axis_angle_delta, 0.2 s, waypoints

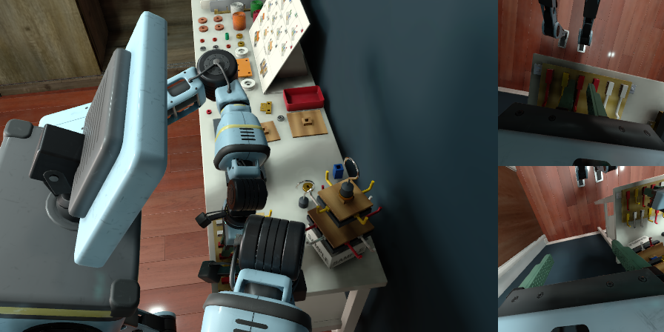R 388 -189 1182, 0 0 -100, 0 100 0, 110. L 323 107 915, -29 0 -96, 1 100 0, 23. Base. Camera 342 -451 1837, 6 66 -75, 99 -13 -3

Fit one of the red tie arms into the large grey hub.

right position: 0.0 0.0 0.0
left position: 0.1 0.0 -2.0; rotation: -0.07 0.40 -0.91 0.8
base: 0.0 -0.1 0.0
